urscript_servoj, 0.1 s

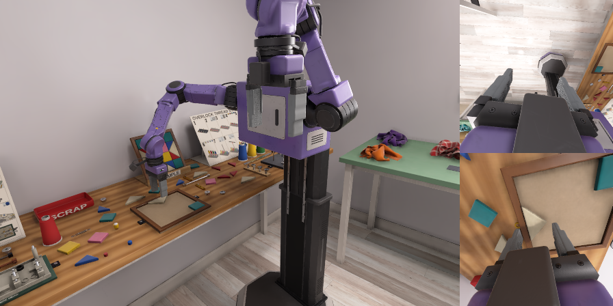R joints 106 62 49 110 67 73 19, 452 -299 59, 0 0 -100, -13 99 0, 63. L joints 164 -17 -36 93 54 -101 -4, 450 363 450, 0 0 -100, 0 -100 0, 94. Torso joints 836. Base. Camera 822 731 577, -55 -77 -33, -80 60 -5
servoj([1.8455, 1.0775, 0.8532, 1.9234, 1.1718, 1.2748, 0.3265]) # right
rq_move(84) # right
servoj([2.8659, -0.2972, -0.6289, 1.6245, 0.9479, -1.7672, -0.0727]) # left
rq_move(0) # left
set_torso([0.836])
set_base([0.000, 0.000, 0.0000])

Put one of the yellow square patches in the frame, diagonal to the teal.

servoj([2.0117, 1.1317, 0.8627, 1.9894, 1.2009, 1.4499, 0.2368]) # right
rq_move(71) # right
set_base([0.000, 0.000, 0.0004])
